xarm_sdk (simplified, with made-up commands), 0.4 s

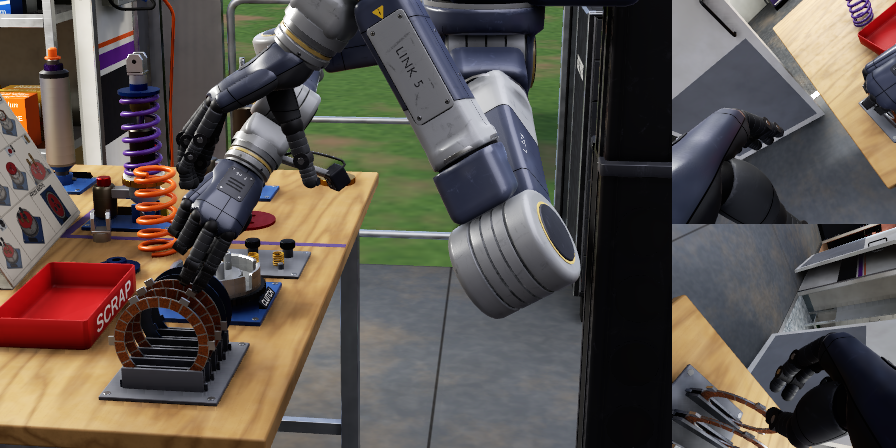R 415 200 159, 50 -1 -86, 1 100 -1, 14, tips 15 33 124, 24 62 125, 6 61 126, -10 40 66, -21 39 59. L 305 369 328, 0 0 -100, -100 0 0, 96, tips 15 12 123, 21 -106 124, 4 -106 125, -13 -107 122, -28 -104 102. Base. Camera 61 1433 603, 14 -95 -29, -99 -15 -1
right.set_servo_cartesian([415.1, 200.3, 158.6, -179.4, 30.1, 180.0])
right.set_gripper_position(120)
right.move_thumb(15.2, 32.8, 124.4)
right.move_index(23.7, 61.5, 125.3)
right.move_middle(6.4, 61.1, 125.6)
right.move_ring(-9.6, 40.3, 66.3)
right.move_little(-21.2, 39.1, 59.5)
left.set_servo_cartesian([304.8, 369.4, 328.0, 179.8, -0.2, -90.0])
left.set_gripper_position(850)
left.move_thumb(15.0, 12.0, 123.1)
left.move_index(21.1, -105.7, 124.2)
left.move_middle(4.0, -106.2, 125.3)
left.move_ring(-12.5, -106.9, 121.5)
left.move_little(-28.1, -104.4, 102.2)
base.move(0.0, 0.0, 0.0)

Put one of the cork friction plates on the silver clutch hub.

right.set_servo_cartesian([415.6, 202.2, 153.9, -179.5, 30.2, 179.9])
right.set_gripper_position(121)
right.move_thumb(15.1, 32.6, 124.4)
right.move_index(23.9, 62.0, 125.4)
right.move_middle(6.5, 61.3, 125.7)
right.move_ring(-9.7, 40.7, 66.4)
right.move_little(-20.6, 39.1, 59.5)
left.set_servo_cartesian([304.8, 369.3, 328.1, 179.9, -0.1, -90.0])
